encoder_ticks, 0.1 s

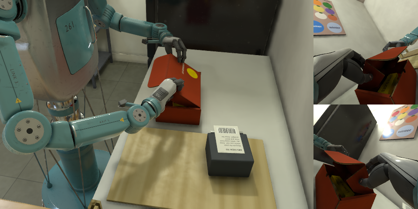R joints 32 38 -60 92 -13 19 69, 459 -27 129, 23 76 -61, 48 46 75, 24, tips 14 30 124, 21 71 125, 4 68 125. L joints 1 33 -9 95 124 -44 -80, 444 180 129, 33 -72 -61, -53 39 -75, 25, tips 15 -30 124, 21 -71 125, 4 -69 125. Torso joints 368. Base. Camera 548 -770 675, -15 76 -63, 98 19 -1
2410,2482,1365,3093,1900,2265,2835,24,14,30,124,21,71,125,4,68,125,2059,2425,1948,3125,3460,1546,1142,25,15,-30,124,21,-71,125,4,-69,125,368,0,0,2048

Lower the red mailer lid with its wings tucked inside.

2386,2514,1391,3128,1918,2252,2839,25,14,29,124,22,71,125,4,69,125,2059,2424,1948,3125,3460,1546,1141,25,16,-30,124,21,-71,124,4,-70,125,368,0,0,2048
